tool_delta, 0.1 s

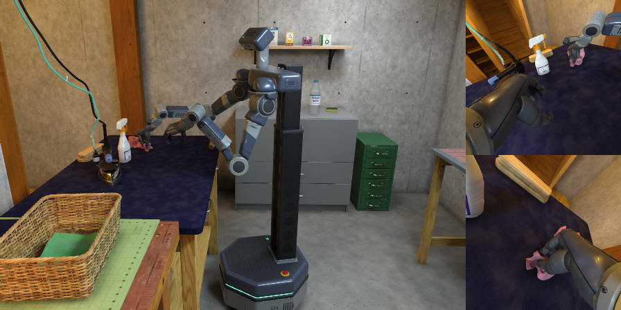R -516 628 2040, 1 100 0, -97 1 24, 0, tips 14 38 125, 22 50 126, 3 50 126, -13 47 122, -28 49 109. L -279 500 1720, -5 89 45, 96 16 -21, 40, tips 15 -19 124, 21 -75 125, 4 -75 125, -13 -75 122, -27 -77 110. Base. Camera 1511, 0 32 95, 100 0 0

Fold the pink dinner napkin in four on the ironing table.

R500498484498500499500t502517494i499490496m501496498r500501500l500501500 L500501500500500500501t500500500i500500500m500500500r500500500l500500500 B500500500
